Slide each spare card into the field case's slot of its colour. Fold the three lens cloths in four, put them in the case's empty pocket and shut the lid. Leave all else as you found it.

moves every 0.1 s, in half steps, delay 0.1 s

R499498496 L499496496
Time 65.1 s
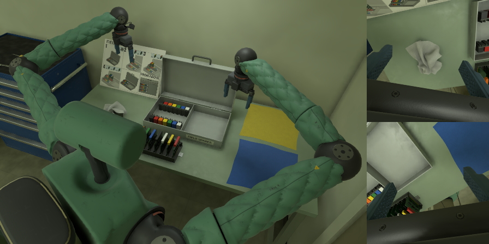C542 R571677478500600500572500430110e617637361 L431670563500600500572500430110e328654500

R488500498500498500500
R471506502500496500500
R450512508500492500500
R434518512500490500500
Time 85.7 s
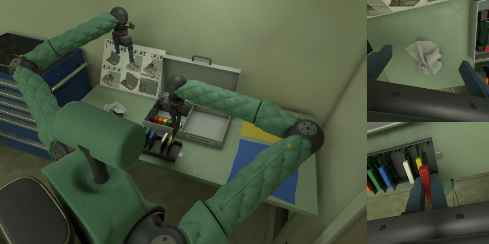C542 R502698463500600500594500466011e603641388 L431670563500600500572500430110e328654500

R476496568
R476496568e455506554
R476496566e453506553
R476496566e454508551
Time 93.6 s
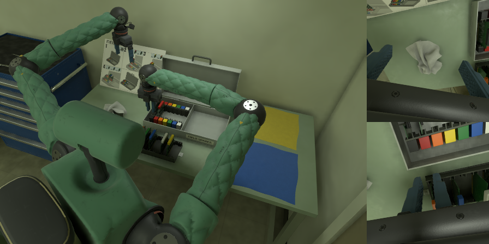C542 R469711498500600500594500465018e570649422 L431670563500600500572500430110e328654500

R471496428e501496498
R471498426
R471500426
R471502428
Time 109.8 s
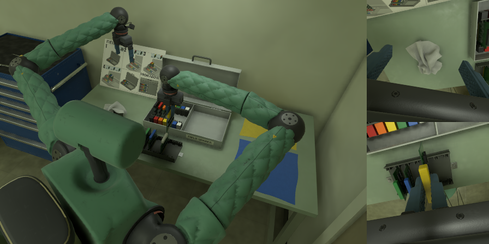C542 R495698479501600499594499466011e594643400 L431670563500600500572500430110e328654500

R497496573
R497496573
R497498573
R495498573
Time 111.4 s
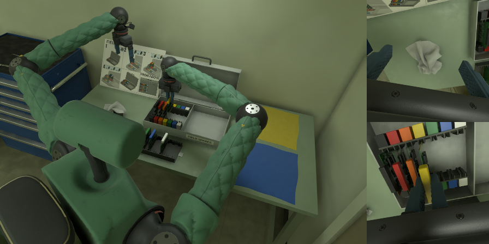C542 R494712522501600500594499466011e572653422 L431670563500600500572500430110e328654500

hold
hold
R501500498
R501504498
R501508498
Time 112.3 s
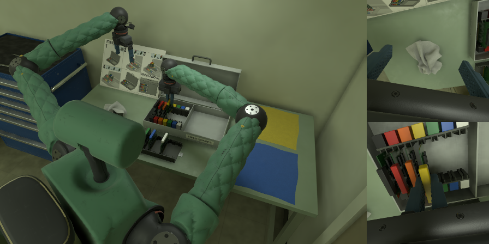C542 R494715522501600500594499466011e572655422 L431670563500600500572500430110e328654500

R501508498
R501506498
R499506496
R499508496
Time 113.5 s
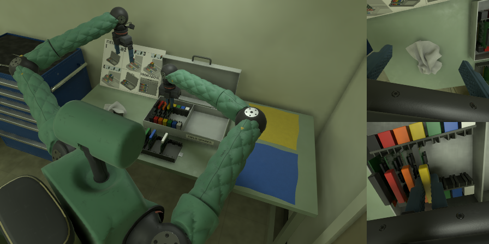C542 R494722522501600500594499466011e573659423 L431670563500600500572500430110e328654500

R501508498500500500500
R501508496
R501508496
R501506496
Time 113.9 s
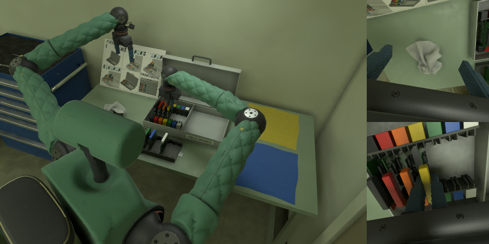C542 R494724522500600500594500466011e573660423 L431670563500600500572500430110e328654500

R501506496
R501510498
R501514498
R501498498500500500500
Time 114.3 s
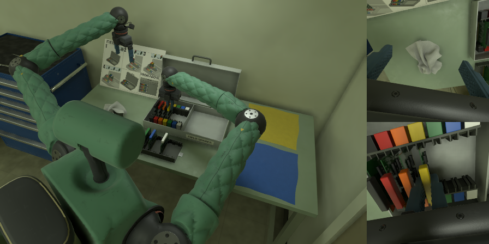C542 R494725522500600500594500466011e573661423 L431670563500600500572500430110e328654500

hold
hold
hold
hold
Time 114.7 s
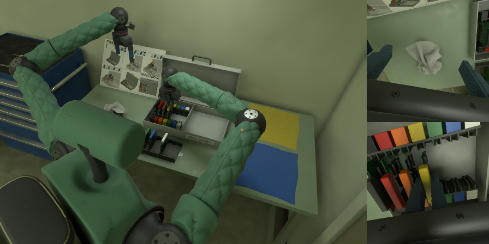C542 R494725522500600500594500466011e573661423 L431670563500600500572500430110e328654500

hold
R501498496500500500510
R501498496500500500507
hold
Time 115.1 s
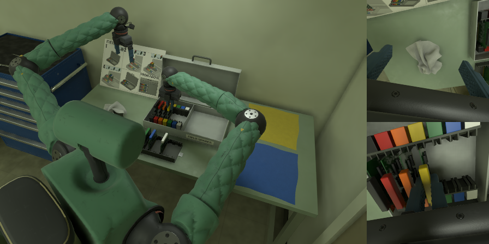C542 R494725522500600500594500466017e573661423 L431670563500600500572500430110e328654500

hold
hold
hold
R499480497
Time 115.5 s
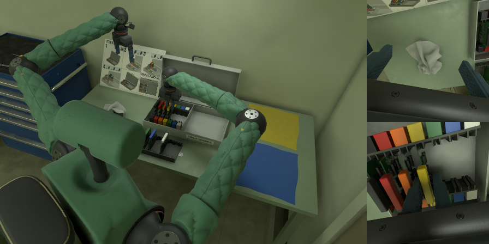C542 R494725522500600500594500466018e573661423 L431670563500600500572500430110e328654500

R499464497
R499444496
R498438489
R487442472
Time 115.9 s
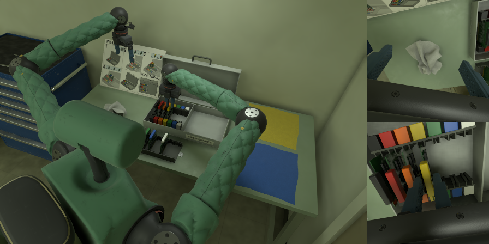C542 R494720522500600500594500466018e573658422 L431670563500600500572500430110e328654500

R475456453
R467474437
R464488430
R462496427
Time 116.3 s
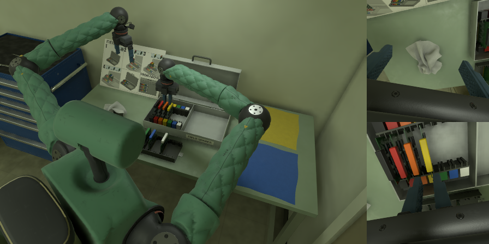C542 R489711514500600500594500466018e575653420 L431670563500600500572500430110e328654500

R462496427
R462498427
R464498428e501496498
R462498427e501494498
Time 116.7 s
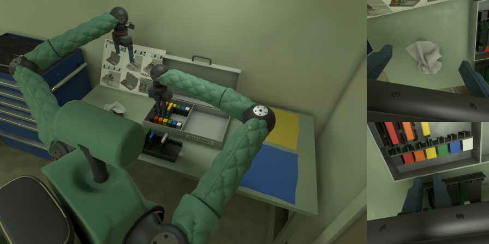C542 R482711500500600500594500466018e578651417 L431670563500600500572500430110e328654500

R462496427
R462498427
R464498430
R464498430
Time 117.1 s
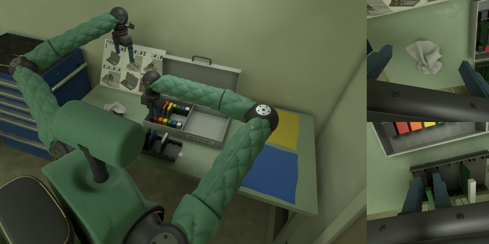C542 R474711485500600500594500466018e579649415 L431670563500600500572500430110e328654500

R463502431
R471518445
R481532464
R492536482
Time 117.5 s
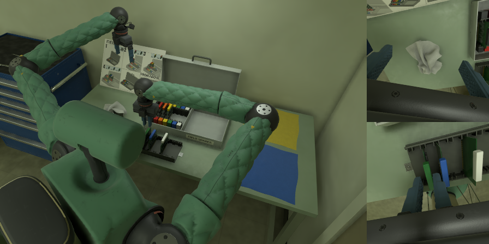C542 R467712472500600500594500466018e579648415 L431670563500600500572500430110e328654500

R497530490
R501516496
hold
hold
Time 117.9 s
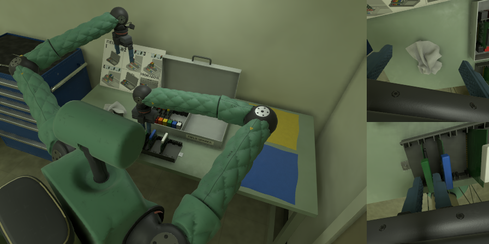C542 R466719470500600500594500466018e579652416 L431670563500600500572500430110e328654500

hold
R499506497
R501516498
R501520496
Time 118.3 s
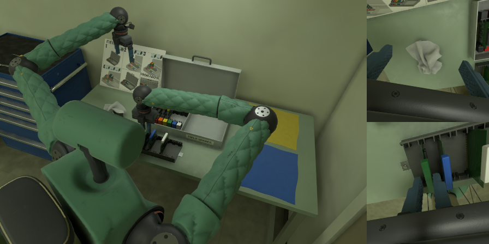C542 R466719471500600500594500466018e579652416 L431670563500600500572500430110e328654500

R501518496500502500500e494508506
R499518496e493512508
R499516497e493514508
R501510498
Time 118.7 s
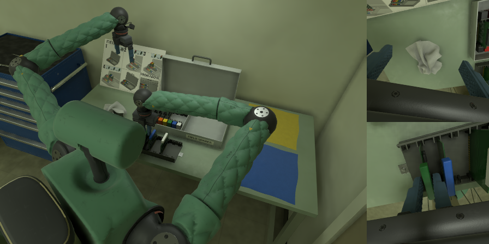C542 R466724470500600500594500465018e579653417 L431670563500600500572500430110e328654500

hold
hold
hold
R499496496500500500482
hold
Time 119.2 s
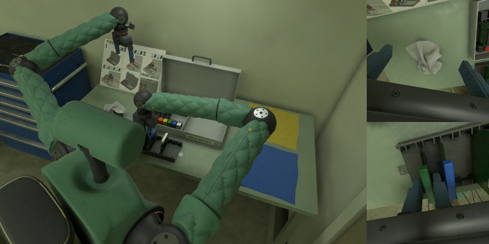C542 R466725471500600500594500465018e579654417 L431670563500600500572500430110e328654500

hold
hold
R501498498
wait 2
R501482496
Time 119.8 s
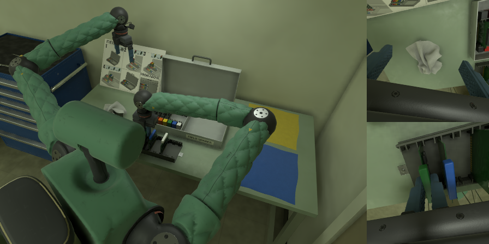C542 R466725471500600500594500465011e579654417 L431670563500600500572500430110e328654500

R501466496
R501448496
R501440496
R499430497
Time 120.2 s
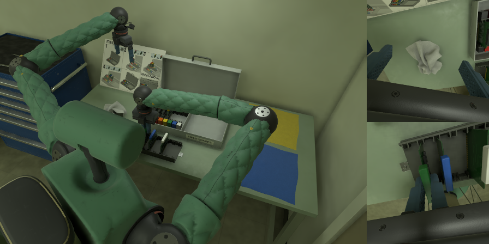C542 R466718470500600500594500465011e580652416 L431670563500600500572500430110e328654500

R499424497500498500500
R501424503
R509428510
R520446526
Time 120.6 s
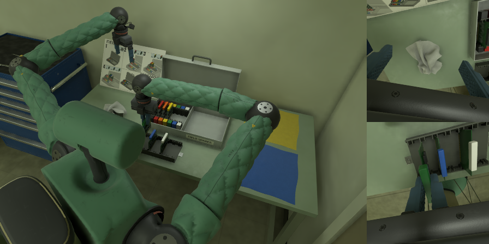C542 R466704471500600500594500466011e579645414 L431670563500600500572500430110e328654500

R531464543e498492499
R540482555
R543492558501500498500
R543498558
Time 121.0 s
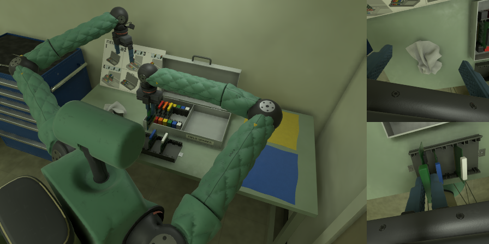C542 R473698481500600499594500466011e580641413 L431670563500600500572500430110e328654500

R542498560
R542498560
R541498557
R541496557
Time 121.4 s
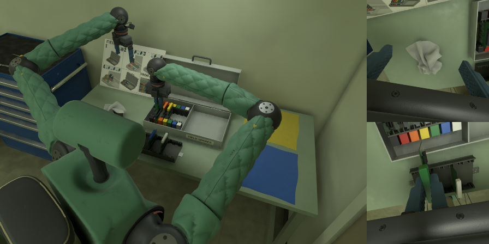C542 R482698494500600499594499466011e580644414 L431670563500600500572500430110e328654500

R541496557
R541496557
R543496558
R543498558e481510517
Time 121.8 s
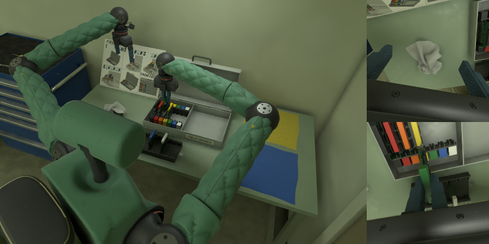C542 R491698506500600499594499466011e579646415 L431670563500600500572500430110e328654500

R541502557
R536518549
R527538537
R516550521
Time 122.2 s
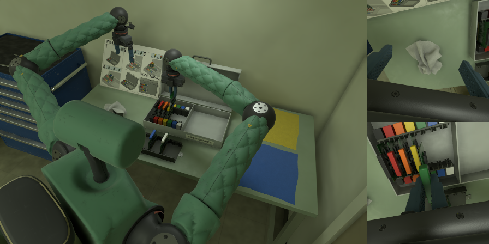C542 R499701517501600499594499466011e577648417 L431670563500600500572500430110e328654500

R505550504
R499542496
R499530496
R499514497
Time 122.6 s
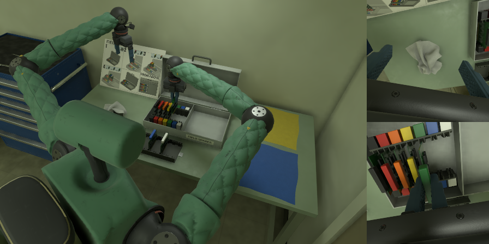C542 R500711519501600500594499466011e577654418 L431670563500600500572500430110e328654500

R499502497
hold
hold
R501498496
R501502498
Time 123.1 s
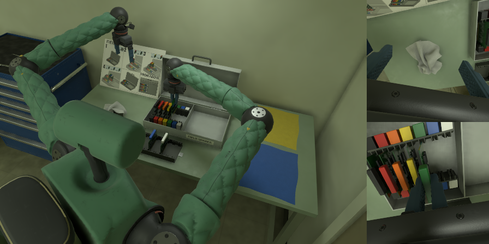C542 R500712519501600500594499466011e577655419 L431670563500600500572500430110e328654500

R501506498
R499508497
R499508496
R499508496
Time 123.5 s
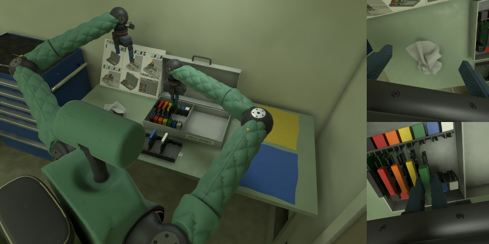C542 R500714519501600500594499466011e577656419 L431670563500600500572500430110e328654500

R501508496
R501510498
R499508497
R499508496
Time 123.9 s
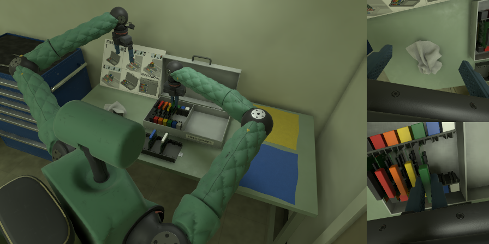C542 R500717519500600500594499466011e578657419 L431670563500600500572500430110e328654500

R499508496502500501500
R501508496
R501508498
R501508498
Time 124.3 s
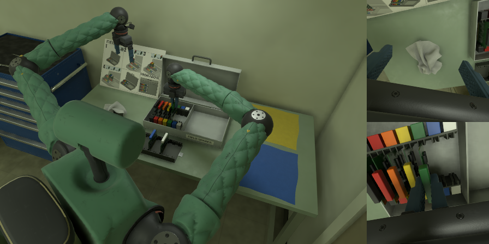C542 R500719519500600500594500466011e578659419 L431670563500600500572500430110e328654500

R499508497
R499506496
R499508496
R501508498
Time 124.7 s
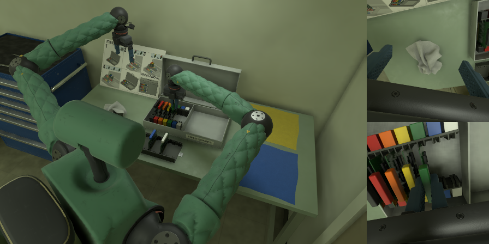C542 R500721519500600500594500466011e578660419 L431670563500600500572500430110e328654500

R501508498
R499506497
R499508496
R499508496
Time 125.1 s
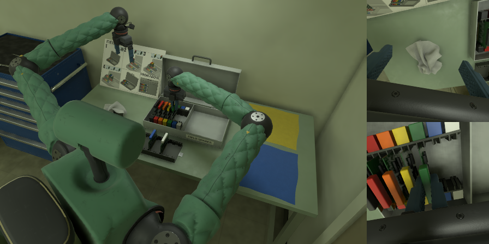C542 R500724519500600500594500466011e578661419 L431670563500600500572500430110e328654500

R501508496
R501508498
R501508498
R499512496
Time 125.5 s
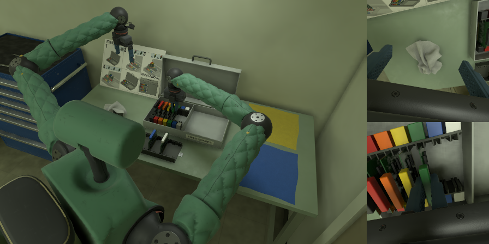C542 R500725519500600500594500466011e578662419 L431670563500600500572500430110e328654500

R501496498
R499496496500500500500
hold
R499498496
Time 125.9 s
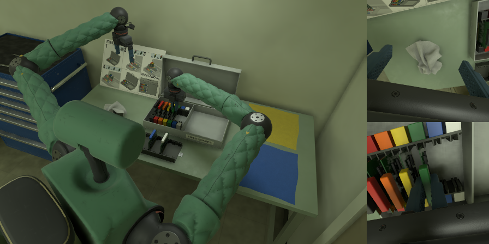C542 R500725519500600500594500466011e578662419 L431670563500600500572500430110e328654500

hold
hold
R501496498500500500510
R499498497500500500507
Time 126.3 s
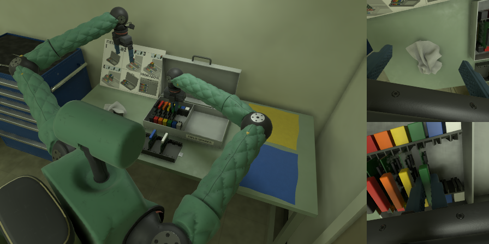C542 R500725519500600500594500466011e578662419 L431670563500600500572500430110e328654500

hold
R499496496
hold
R501496496
